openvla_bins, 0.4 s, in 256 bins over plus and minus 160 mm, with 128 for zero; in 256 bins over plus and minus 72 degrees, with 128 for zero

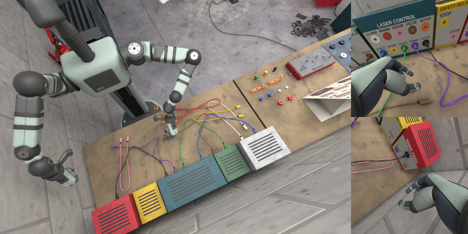R -472 264 771, -28 5 96, 48 88 9, 12, tips 12 22 104, 13 56 105, 5 37 63, -8 34 56. L -51 124 1009, -40 60 69, -66 -72 24, 12, tips 13 -22 104, 12 -57 106, 5 -36 62, -8 -33 56. Base. Camera 1092, -8 -35 -93

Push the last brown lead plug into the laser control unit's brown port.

128 128 128 128 128 128 40 128 128 128 128 128 128 128 128 128 128 128 128 126 121 172 122 145 154 40 128 128 128 128 128 128 128 128 128 128 128 128 128 128 128
